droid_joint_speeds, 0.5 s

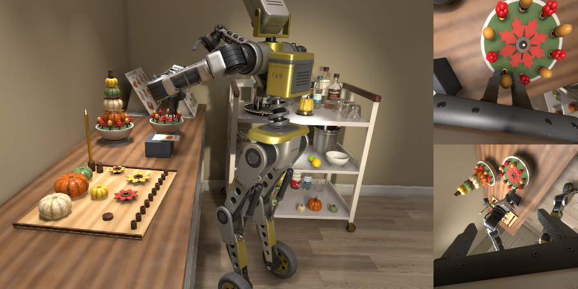R joints 87 26 -57 53 -65 96 -134, 557 -97 395, -12 75 -65, -26 -65 -71, 110. L joints 59 37 -65 101 56 -94 68, 480 165 140, 19 4 -98, 21 -98 0, 21. Torso joints 438. Base. Camera -742 1089 520, 66 -67 -34, -71 -71 4

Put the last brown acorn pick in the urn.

[0.00, 0.00, 0.00, 0.00, 0.00, 0.00, 0.00, 0.00, -0.11, -0.02, -0.05, -0.09, -0.10, 0.13, -0.03, 0.84, 0.000, 0.000, 0.000, 0.000]
